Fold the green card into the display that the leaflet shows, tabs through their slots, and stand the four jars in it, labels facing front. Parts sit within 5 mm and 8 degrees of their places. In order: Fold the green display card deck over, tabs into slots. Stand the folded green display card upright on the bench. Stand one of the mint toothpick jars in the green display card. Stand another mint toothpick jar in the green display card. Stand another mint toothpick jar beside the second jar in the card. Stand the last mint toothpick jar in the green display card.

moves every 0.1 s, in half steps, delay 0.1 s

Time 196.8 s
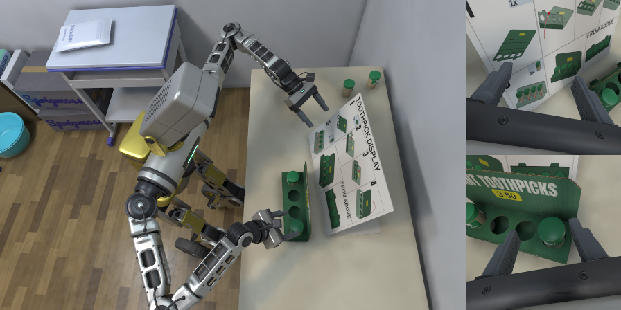C562 R518762326571562534543500410079e428738257 L554746417564558449437500422079e473722500

R480486587500466502500 L543526605500454500500
R485494585500468502500 L545528605500454500500
R487496571500474502500 L548532603502454500500
R491498542500484500500 L552534601502454500500
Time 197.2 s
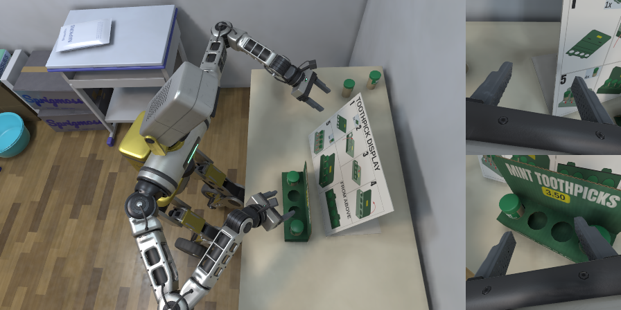C562 R514760343561563548562500422079e437738260 L563752439577557473467500405079e467722502

R497500514500494500500 L556536598500454500500
L558538596500454500500
L558540594500454500500
L559540588500456500500
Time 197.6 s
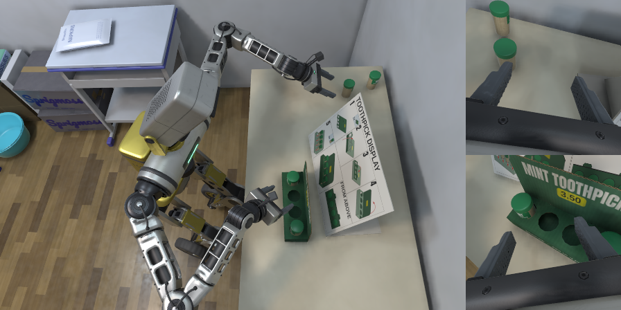C562 R514760345560563550564500423079e438738261 L575760460582558500501500400079e471722501

L553536578502462500500
L533522546502478500500
L513508515500492500500
L502500500
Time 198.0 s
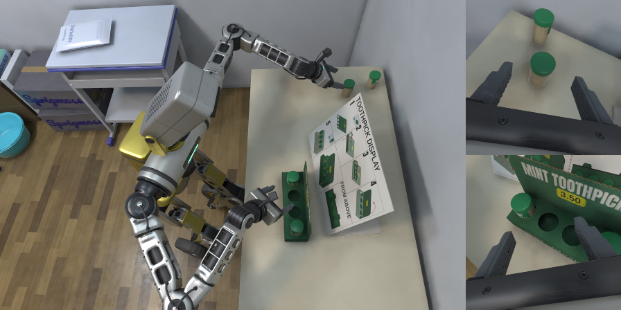C562 R514760345560563550564500423079e438738261 L583765471580558515519500402079e477723499

hold
L502502500500500500497
L518516501
L536532504500500500491
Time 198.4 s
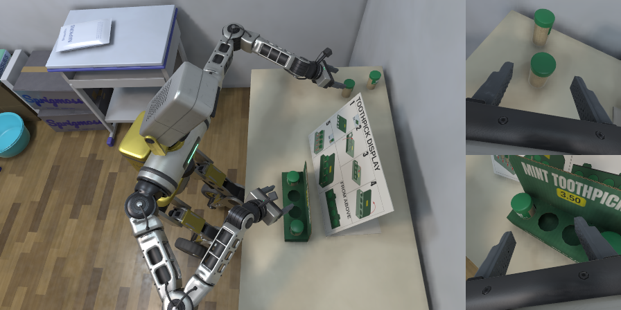C562 R514760345560563550564500423079e438738261 L584766472580558515519500402076e478724499

L548544507
L550544507500500500492
L544538507
L534528504
